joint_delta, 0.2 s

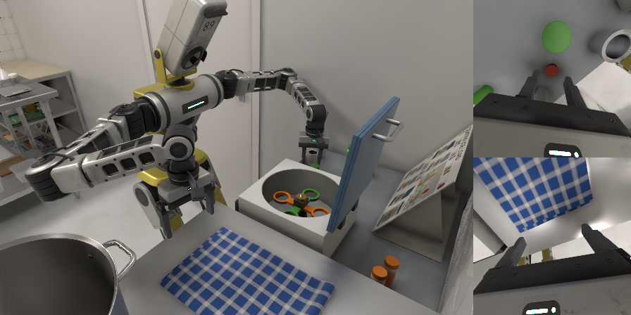R joints 88 68 -72 112 -85 105 -125, 390 -310 217, 0 0 -100, -17 -98 0, 110. L joints 74 72 -87 110 81 -81 -23, 391 335 65, 0 0 -100, -88 -47 0, 48. Torso joints 397. Base. Camera 837 -663 714, -55 66 -51, 78 63 -3

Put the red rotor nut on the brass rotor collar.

L482503493494488521510500 B500500500
